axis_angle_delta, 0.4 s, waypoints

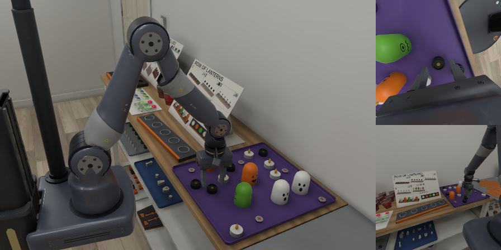R 443 -6 49, 0 -1 -100, -100 2 0, 54. Base. Camera 108 -792 738, 26 84 -48, 96 -28 2

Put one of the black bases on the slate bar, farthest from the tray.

position: 0.0 0.3 -2.4; rotation: 0.27 -0.34 0.90 0.2
base: 0.0 0.0 0.0
